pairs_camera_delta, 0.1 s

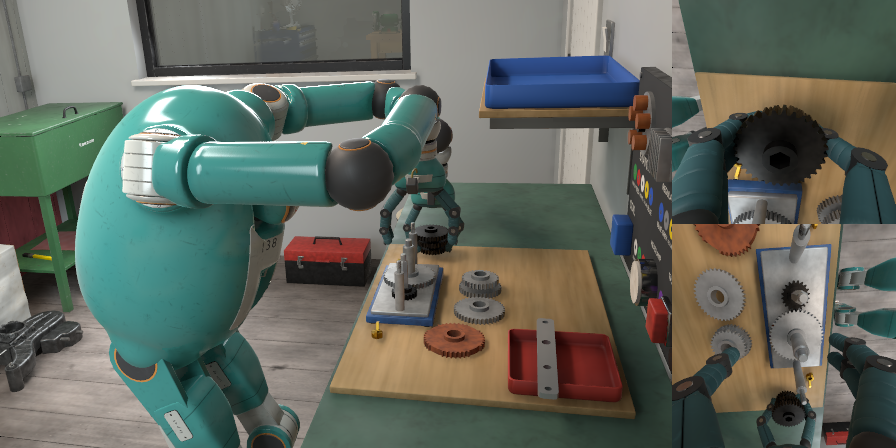R 152 21 1222, 5 94 35, -97 -4 24, 99, tips 0 -59 145, 12 57 147, -12 57 147. L 205 43 1433, 4 94 34, 97 4 -23, 44, tips 0 33 145, 12 -27 146, -12 -29 146. Base. Camera 573, -6 -94 -34

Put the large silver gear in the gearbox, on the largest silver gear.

R: position x=+34 y=-4 z=-35 rotation rx=+0.0 ry=+0.0 rz=+0.1 grip=-1 thumb thumb_x=+0 thumb_y=+1 thumb_z=+0 index index_x=+0 index_y=+0 index_z=+0 middle middle_x=+0 middle_y=+0 middle_z=+0 | L: position x=+0 y=-2 z=-1 rotation rx=+0.0 ry=+0.0 rz=+0.0 grip=-15 thumb thumb_x=+0 thumb_y=-32 thumb_z=-12 index index_x=+0 index_y=+27 index_z=-9 middle middle_x=+0 middle_y=+29 middle_z=-10 | base forward=+0 left=+0 turn_left=+0.0
